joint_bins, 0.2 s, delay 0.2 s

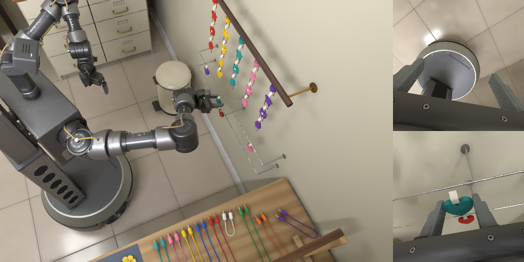R joints 103 46 -117 104 -52 -55 -21, 690 -406 819, 82 -33 -47, -38 -93 0, 45. L joints 114 10 -117 141 -57 -1 -122, 330 120 746, 0 0 -100, 39 -92 0, 110. Torso joints 529. Base. Camera -25 -883 2085, 36 30 -88, 70 -71 4

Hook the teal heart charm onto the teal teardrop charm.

142 134 134 131 114 140 128 103 128 128 128 128 128 128 128 255 128 128 128 128
